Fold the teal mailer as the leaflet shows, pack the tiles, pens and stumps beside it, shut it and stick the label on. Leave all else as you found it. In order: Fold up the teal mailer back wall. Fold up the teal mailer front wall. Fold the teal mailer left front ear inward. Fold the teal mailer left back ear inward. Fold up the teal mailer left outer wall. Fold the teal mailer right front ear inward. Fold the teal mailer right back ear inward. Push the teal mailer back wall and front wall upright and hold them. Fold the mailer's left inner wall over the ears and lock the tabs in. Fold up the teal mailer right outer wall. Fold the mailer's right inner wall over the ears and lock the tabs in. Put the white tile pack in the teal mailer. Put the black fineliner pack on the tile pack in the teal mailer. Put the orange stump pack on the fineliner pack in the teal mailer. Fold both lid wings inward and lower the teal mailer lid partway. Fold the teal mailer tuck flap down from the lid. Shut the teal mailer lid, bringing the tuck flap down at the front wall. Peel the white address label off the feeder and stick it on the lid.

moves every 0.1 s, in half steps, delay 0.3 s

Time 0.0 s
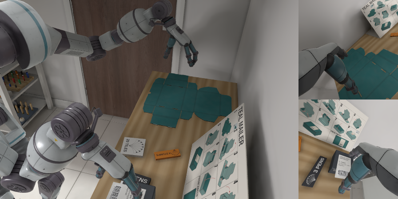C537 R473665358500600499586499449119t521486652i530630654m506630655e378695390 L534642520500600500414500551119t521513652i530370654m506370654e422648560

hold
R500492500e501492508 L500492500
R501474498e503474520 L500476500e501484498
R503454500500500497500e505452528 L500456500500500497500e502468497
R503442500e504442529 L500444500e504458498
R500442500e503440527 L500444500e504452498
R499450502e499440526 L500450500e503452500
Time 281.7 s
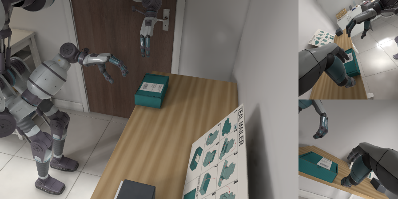C537 R461658504562576481571435473081t521507654i530608655m506609655e330688454 L493647556500600500508500600079t521492653i530392655m506392655e434558666

R576554550e550498539
R572548543e549496535
R567538534e547494530
R557526522e542494521
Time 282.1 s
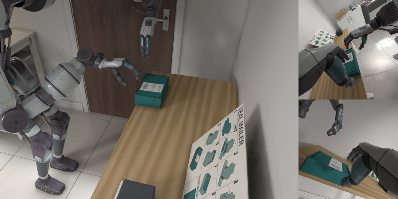C537 R479671515562576480571435473081t521507654i530608655m506609655e343689464 L493647556500600500508500600079t521492653i530392655m506392655e434558667

R548516512
R538508501
R530502495
R522498495
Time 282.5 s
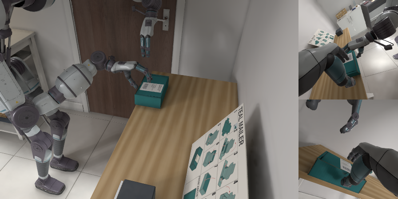C537 R492677520562576480571435473081t521507654i530608655m506609655e352688469 L493647556500600500508500600079t521492653i530392655m506392655e434558666

R513498496t501501500
R494492500
R471484502
R449474499e471506488
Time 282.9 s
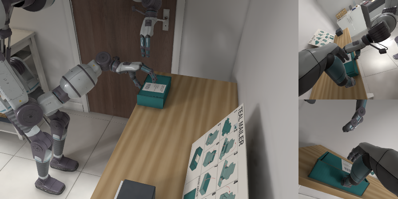C537 R496678520562576480571435473082t521507654i530608655m506609655e355687470 L493647556500600500508500600079t521492653i530392655m506392655e434558667

R437462486
R434452468
R433442454
R435436445e464502459
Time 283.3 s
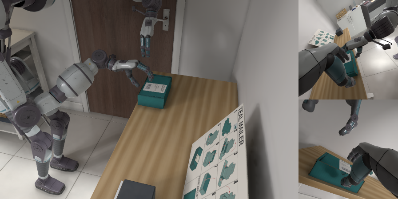C537 R489673520563576481571435473081t521507654i530608655m506609655e352687469 L493647556500600500508500600079t521492653i530392655m506392655e434558667

R434434443e485494431
R437436444e499486416
R442442447e486492448
R456456459e476500482
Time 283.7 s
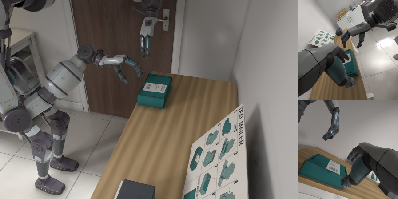C537 R476661510563576481571435473081t521507654i530608655m506609655e344688462 L493647556500600500508500600079t521492653i530392655m506392655e434558667

R469472474
R486484488
R497496497
hold
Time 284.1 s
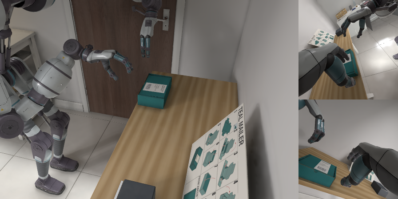C537 R464650500563576481571435473081t521507654i530609655m506609655e340687450 L493647556500600500508500600079t521492653i530392655m506392655e434558667

hold
hold
hold
hold
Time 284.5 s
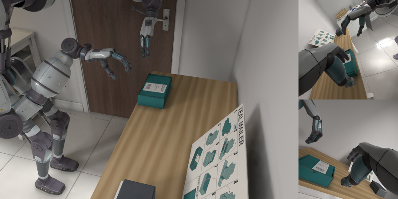C537 R464649500562576481571435473081t521507654i530609655m506609655e340687450 L493647556500600500508500600079t521492653i530392655m506392655e434558667

hold
hold
hold
hold
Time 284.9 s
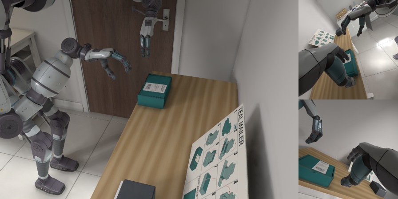C537 R464649500563576481571435473081t521507654i530609655m506609655e340687450 L493647556500600500508500600079t521492653i530392655m506392655e434558667

hold
hold
hold
hold
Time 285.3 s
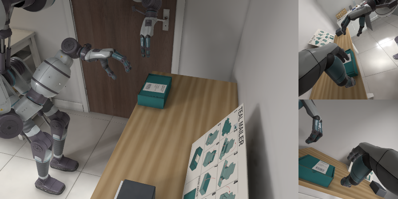C537 R464649500563576481571435473081t521507654i530609655m506609655e340687450 L493647556500600500508500600079t521492653i530392655m506392655e434558667

done
